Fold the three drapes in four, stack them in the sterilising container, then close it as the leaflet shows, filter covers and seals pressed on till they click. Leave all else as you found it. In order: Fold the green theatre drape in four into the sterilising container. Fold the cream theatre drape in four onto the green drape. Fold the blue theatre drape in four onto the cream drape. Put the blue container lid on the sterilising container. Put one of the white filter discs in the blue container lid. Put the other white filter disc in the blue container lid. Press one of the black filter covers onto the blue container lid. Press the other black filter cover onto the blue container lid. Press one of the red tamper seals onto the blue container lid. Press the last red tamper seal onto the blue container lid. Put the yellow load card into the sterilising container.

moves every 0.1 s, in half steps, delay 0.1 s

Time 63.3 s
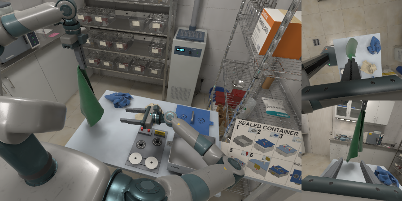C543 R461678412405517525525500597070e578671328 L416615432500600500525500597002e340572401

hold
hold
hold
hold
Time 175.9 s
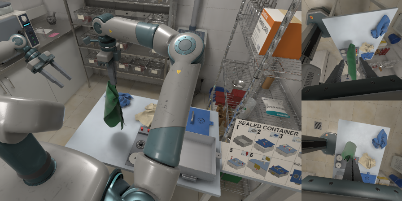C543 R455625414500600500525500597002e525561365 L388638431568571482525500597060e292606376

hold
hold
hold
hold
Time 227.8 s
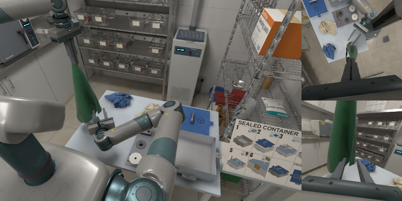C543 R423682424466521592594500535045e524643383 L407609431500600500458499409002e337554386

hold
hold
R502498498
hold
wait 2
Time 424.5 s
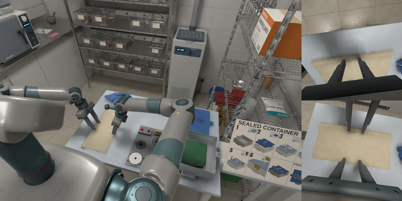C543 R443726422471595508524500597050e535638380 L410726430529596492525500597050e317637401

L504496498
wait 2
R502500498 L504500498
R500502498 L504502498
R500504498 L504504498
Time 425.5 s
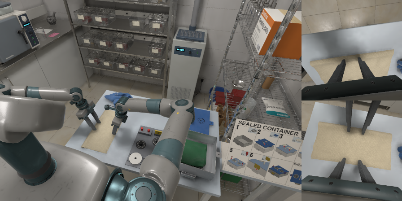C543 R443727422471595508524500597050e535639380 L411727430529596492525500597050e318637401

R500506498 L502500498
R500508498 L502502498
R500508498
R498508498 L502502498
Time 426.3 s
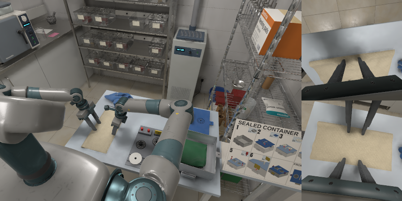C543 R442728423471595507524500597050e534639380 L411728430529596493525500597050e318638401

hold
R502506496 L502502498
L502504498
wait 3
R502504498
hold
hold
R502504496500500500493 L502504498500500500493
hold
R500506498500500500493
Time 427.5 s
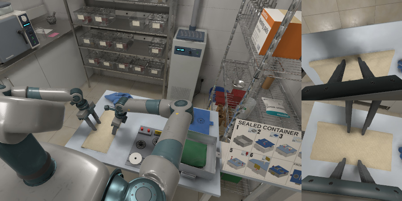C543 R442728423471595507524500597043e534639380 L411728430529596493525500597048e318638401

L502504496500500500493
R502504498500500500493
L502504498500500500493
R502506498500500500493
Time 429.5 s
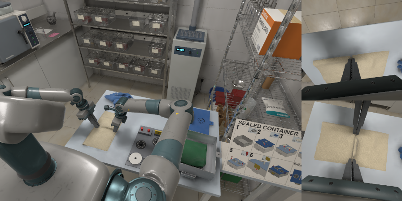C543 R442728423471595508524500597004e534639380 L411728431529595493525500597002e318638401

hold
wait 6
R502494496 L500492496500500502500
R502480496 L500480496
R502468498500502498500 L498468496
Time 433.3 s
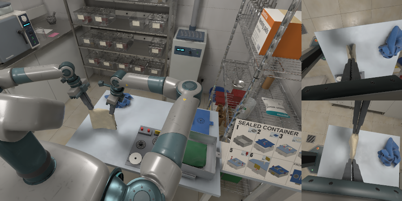C543 R442685422472596507525500597004e538613380 L411685430528596492525501597002e315619400

hold
hold
hold
hold
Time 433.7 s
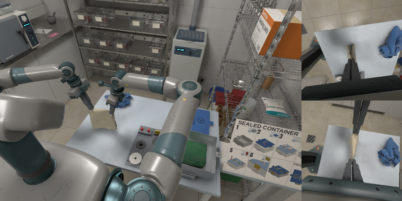C543 R442685422472596507525500597004e538613380 L411685430528596492525501597002e315619400

hold
R522482496 L522480496502500500500
R544464494 L542462494
R562448492 L562448492
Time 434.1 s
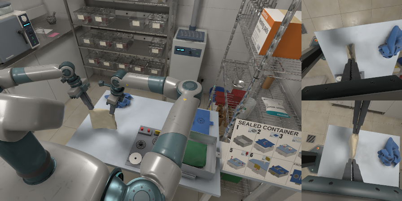C543 R443684422472596507525500597004e538613380 L412684430528596493525500597002e315619400

R569442491 L569442489
R569442491498500498500 L569442489
R569442491 L569444491502500500500
R577450490500500498500 L578450492e566468534
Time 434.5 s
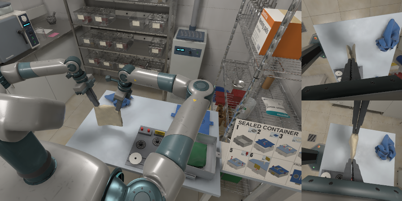C543 R454676422472596507525500597004e546609376 L423676429528596493525500597002e322615405

R591460489504500498500 L592460491504500498500
R604468490 L602466490506500497500
R609470489506500499500 L607470490508500499500
R609472489506500497500e573492441 L607472490508500499500
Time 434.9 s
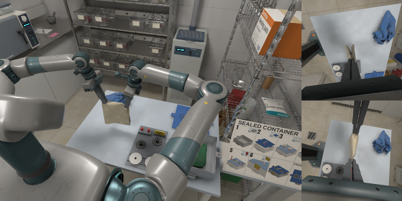C543 R468669421473596509525498597004e556606369 L436669429529596495525498597002e333610410

R608474492506500497500e567492441 L608474492508500499500
R606480492508500497500e564496439 L606480492508500497500
R604488494510500497500e562500438 L604488494510500497500
R604494494512500495500 L604494494512502495500
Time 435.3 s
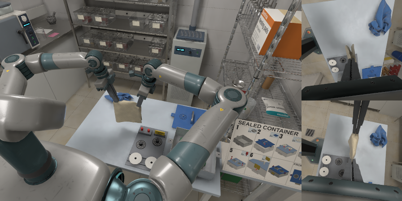C543 R485666420473596512525495597004e568605359 L454666428529596499525494597002e348607416

R604498494512502495500 L606496496512502495500
R604498492512502495500 L606498494512502495500e596494515
R604498492510502497500 L604498496512500497500e597488511
R604498494512502497500 L604498496514502497500
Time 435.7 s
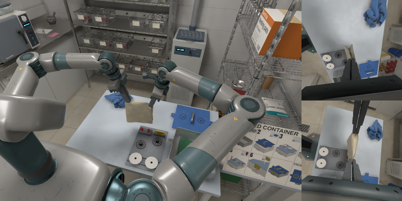C543 R502666419475595519526488596004e578605348 L471666427531595504526488596002e363605419

R604498494512502497500 L602498496514502497500
R604498494512502495500 L602498496514502495500
R604498494512502495500 L602498496512500495500
R602498494512502495500 L602498496512500495500
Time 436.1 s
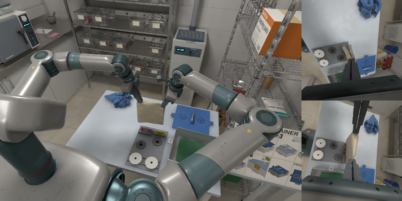C543 R519666418477594525527482595004e586608337 L487666427532594510526481595002e378604420

R602498494512502495500 L602498496512502497500e600496490
R602498494512502495500 L602498494514502497500
R602498494512502495500 L602496494514502497500
R602498494512502497500e526514437 L600496494514502495500
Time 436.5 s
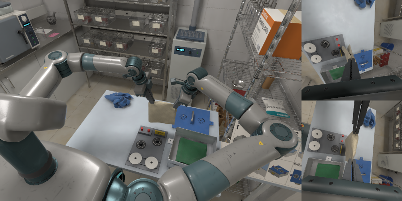C543 R535666418479593531527475593004e592610326 L504666427534593515527475593002e394603419

R600498494512502497500e522512442 L600496498512502495500
R593500501512502497500e519512448 L593500503512502495500
R583504506514500495500e514512458 L583504510514500495500
R578508513514500495500 L576508513514500495500
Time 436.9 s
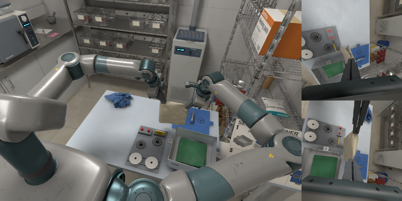C543 R551666418481591537527469591004e596612315 L520666427536591520527469591002e409603415

R574508515514502495500 L572510515514500495500
R574508515514502495500 L572508517514502495500
R572508515514502495500 L572510517514502495500
R574510515512502495500 L572508517514500497500e571514467
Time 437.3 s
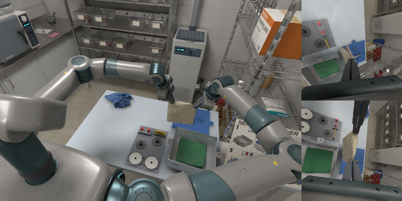C543 R563668420483589543527462589004e598614310 L533668430538589526527462589002e420605412

R572508515512502495500 L572508515514500497500e573516465
R574508515512502495500 L572508515514500495500e573514463
R572508515514502495500 L572508517514502495500
R574508515514502495500 L572508517514502495500
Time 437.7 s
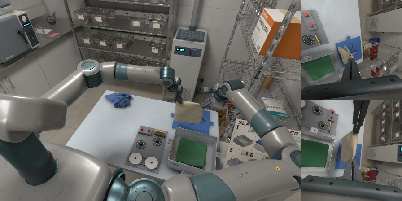C543 R575670423485586549527456586004e599617306 L545669432540586532526456586002e431607407

R570506515514502497500 L568508516514502495500
R549504509 L549504509
L525502506506500497500
R508496501 L506496501
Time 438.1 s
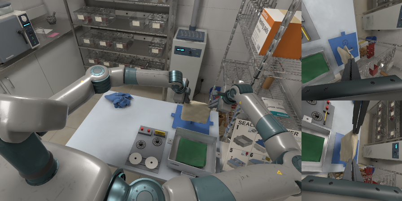C543 R585671425486583554526451583004e600619304 L554671435542583536526451583002e441610401

hold
R496496498500500498500 L496496498
R498498498
hold
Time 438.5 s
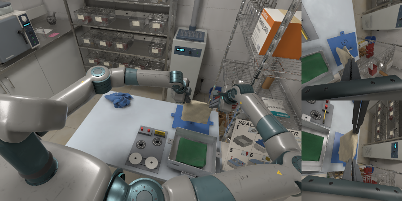C543 R586671426487583554526450583004e600619303 L556671435542583537526450582002e442610400

hold
hold
R494496499 L492498499
R492496499
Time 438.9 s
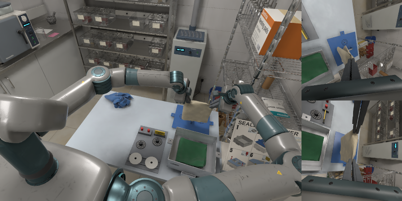C543 R587671425487583554526450583004e600619304 L556671435542583537526450582002e442611400

L492498499
hold
hold
hold
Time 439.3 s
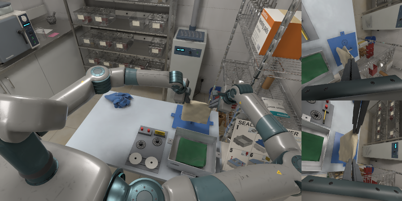C543 R586671426487583554526450583004e600619304 L555671435542583537526450582002e441610401

hold
hold
hold
hold
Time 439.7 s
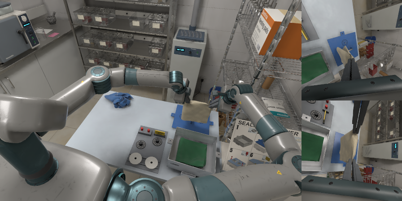C543 R586671426487583554526450583004e600619304 L555671435542583537526450582002e441610401

hold
hold
hold
hold
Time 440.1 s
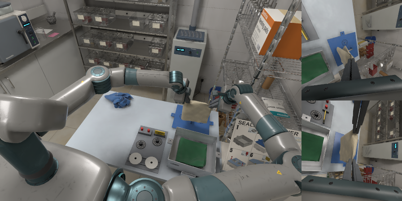C543 R586671426487583554526450583004e600619304 L555671435542583537526450582002e441610401

hold
R497510490 L495510490
R494524484 L492524485
R494536478 L492536479
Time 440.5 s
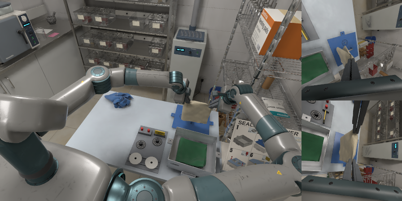C543 R586672425487583554526450583004e600619304 L555672435542583537526450582002e441611401

R494540478502498502500 L492540477
R492540479 L492542479
R492538477 L492540477
R491530469500500500500 L489530471e502512500
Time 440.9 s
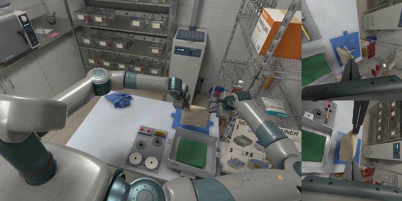C543 R585679422486583555526450583004e600621300 L554679431542583537526450582002e441614401

R488518461498500500500 L488518463498500500500e500504500
R488510455 L486510455e502496500
R487506453 L487506453496500500500
R489506453498500500500 L487506451
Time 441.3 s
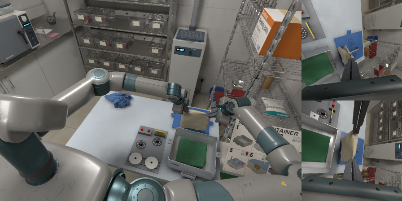C543 R584682416486583554526450583004e601623295 L553682426542583537526450583002e440614402

R489506453 L487506453
R487504453496500500500 L487506453498500502500
R487504453 L487504453
R487504451 L487504451496500502500
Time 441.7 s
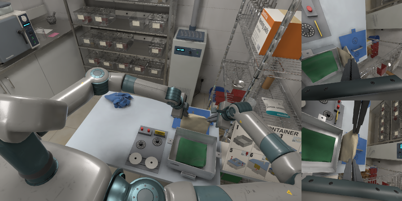C543 R583684409486584553526452583004e602623289 L552684419542584536526451583002e439614403

R487506451498500502500 L487504451
R487510451498500502500 L487510451
R487514453496500502500 L487514453498500500500
R489518453 L487520453496500500500
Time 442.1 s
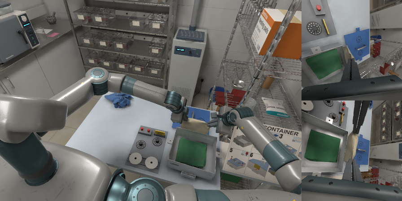C543 R581685402485584552527453584004e602623283 L550685412541584535526453584002e439614402

R487520453496500500500 L485520453
R487520453 L485522451496500502500e506508495
R487520451496500500500 L487522451e509508493
R489520451 L487522451498500502500e509510493
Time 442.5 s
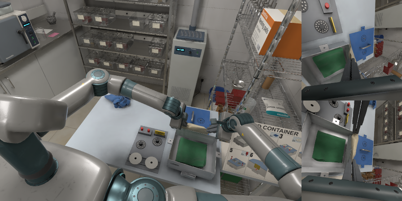C543 R580689394485585551527454585004e602623277 L549689404541585533527455585002e439615402

R487522453 L487522453496500502500e511512493
R490526457498500500500 L488526459e511514493
R488530463496500500500 L488530463496500500500
R491532467 L491534467
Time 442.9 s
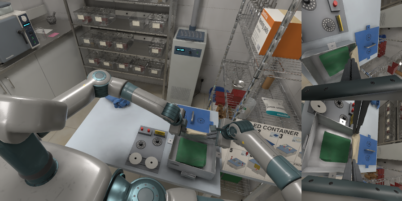C543 R578693387485586549527456585004e601623271 L547693397540586531527456586002e441616402

R491534471496500500500 L491534469498500500500
R493534471 L491534471498500500500
R493534471496500502500 L491534469496500502500
R491536469 L491536469
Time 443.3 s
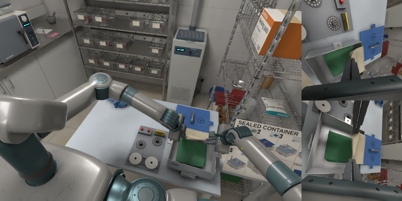C543 R577699383484586548527457586004e601624268 L546699392540587530527457586002e441620401

R491536469 L491536469
R491536469496500500500 L491536469496500500500
R491536465494500501500 L491538467494500501500
R491538465492500503500 L491538465492500503500
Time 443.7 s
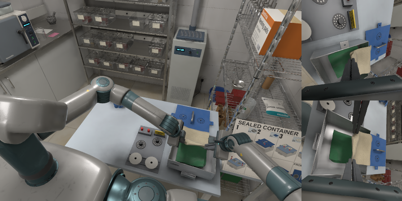C543 R576705378483587546528459587004e600624266 L545705387539587528527459587002e443624400

R490538463492500503500 L491540465492500503500
R490540463490500503500 L490540463492500503500
R490538463490500503500 L490538463492500503500e507526491
R491536465490500503500 L490534463492500503500e507522491
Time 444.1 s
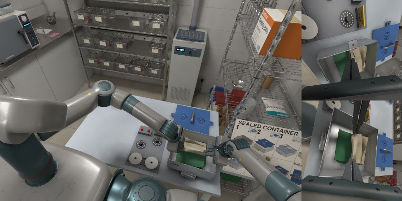C543 R575711373482589543528463589004e600625264 L545711383538589525528463589002e443629399

R493532465490500503500 L491532465490500503500e507522491
R493528467490500503500 L491530465490500503500
R493526467490500501500 L491528467490500503500
R491526465490500501500 L489528465490500503500
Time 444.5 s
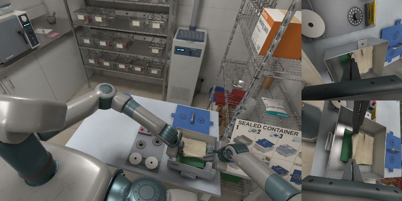C543 R574717367480591537529469591004e600625263 L543717377537591520528469591002e444632398

R491526467490500503500 L491524467490500503500
R494518475 L492518477
L495508486
hold
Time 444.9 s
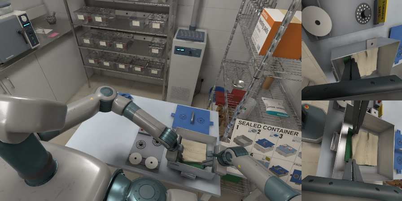C543 R573721363479592533529473592004e600625263 L542721372535592516529473592002e445636398

hold
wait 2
R498486502498500498500 L498486502
R499474506 L499476506
R499464510 L499466510498500500500
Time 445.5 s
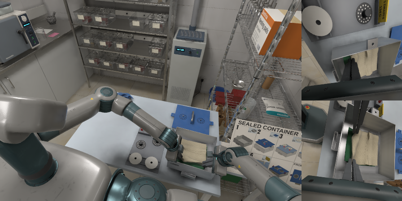C543 R573721362479592533529474592004e600625263 L542720372535592515529474592002e445636398

R497460512 L499462510
R499460512 L499462512
R499460512 L501460512
R501462514 L501462514
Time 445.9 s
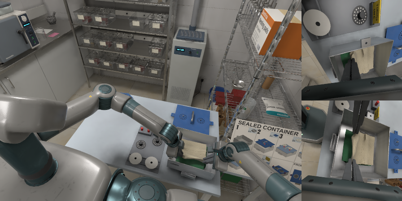C543 R573716364480592532529474592004e600624263 L543716374535592515529474592002e444633399

R502462518 L502462518
R502464520 L502464520e496476504
R502464520 L502464522e496476504
R502464520 L502464522e500478502
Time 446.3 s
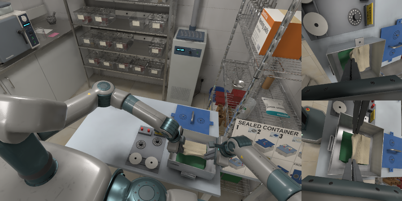C543 R574709367479592532529474592004e600624264 L543709377535592514529475592002e443630400

R502464522 L502466522e500480502
R502466524e506500525 L502468524
R503470528500498498500e505500530 L503470528
R503472530e507496531 L503470530
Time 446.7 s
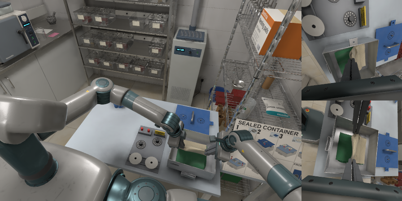C543 R575704371479592532529475592004e601624266 L544704381535592515529474592002e442626401

R503474532e505496534 L503474532
R503472534500500500500 L503474534
R505474532 L503474532
R504480522 L502480522
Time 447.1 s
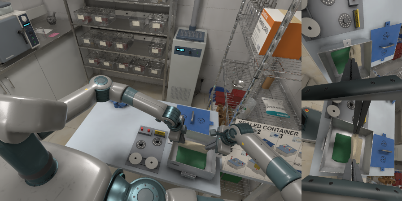C543 R576700376480593532528475592004e601623271 L545700386535593514529475592002e441623401

hold
R498494502
hold
hold
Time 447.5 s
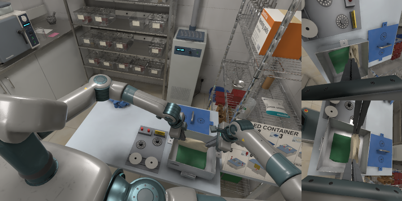C543 R576699379480593532528474592004e601623273 L546699388535592515529475592002e441622402

hold
hold
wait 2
R495506488 L495506486
R494514478 L494514476
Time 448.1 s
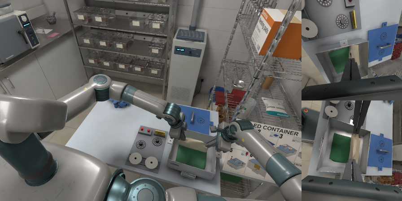C543 R576699379480593532528474592004e601623274 L546699388535592515529475592002e441622402

R493522469 L491522469
R491524465 L491524465502502500500
R491526465 L491524465
R491526465500502500500 L491526465
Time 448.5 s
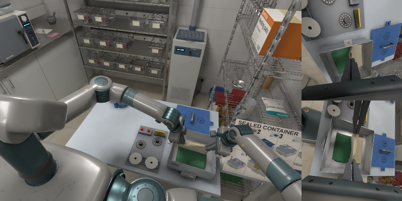C543 R575702374480592532528474592004e601624270 L545702384535592515529474592002e441624401

R491526467 L491528467
R491528469 L491530469
R493530471 L491530471
R493530473 L491530473
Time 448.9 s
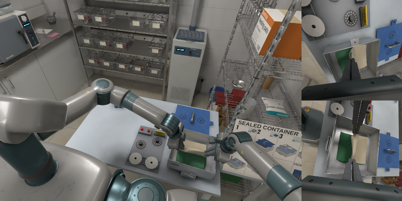C543 R574707369480592532529474592004e601624266 L544707379535592515530474592002e442627400

R491530473 L491530473
R491532473 L491532473
R492532475 L492532475
R494530477 L492530477
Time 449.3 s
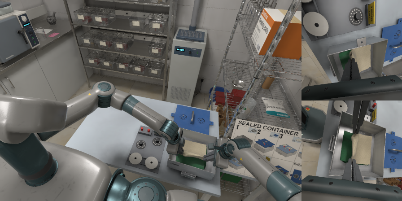C543 R574712365480592532529474592004e600624263 L543712375535592515530474592002e443630399

R494530478 L494530478
R494530480 L494530480
R494532480 L494532480e511518489
R494530480 L494530482
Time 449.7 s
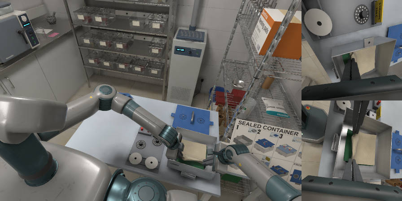C543 R573718362480592532529474592004e600624262 L542718372535592515530474592002e444634398

R495520486 L494520484
hold
L496502496
hold
